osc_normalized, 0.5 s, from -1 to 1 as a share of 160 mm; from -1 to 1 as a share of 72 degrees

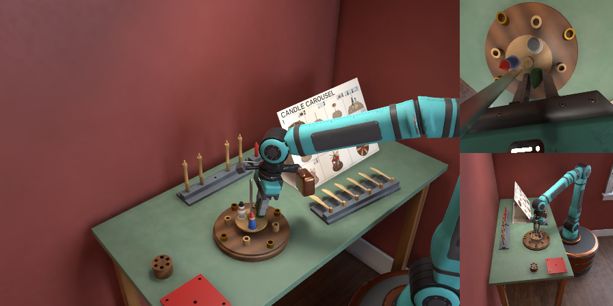R 512 306 88, 10 18 -98, 86 -51 -1, 25. Camera -178 1022 961, 63 -55 -56, -68 -74 -4

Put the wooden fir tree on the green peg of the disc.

[0.000, -0.001, -0.053, 0.000, 0.000, 0.000, 1.00]
